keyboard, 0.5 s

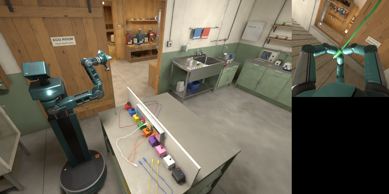R -344 368 1174, 1 8 100, -100 0 1, 15, tips 0 -17 136, 13 8 136, -12 7 136. Base. Camera 1943, 2 56 83, 100 -3 0

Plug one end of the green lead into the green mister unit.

> r1 i1 x14
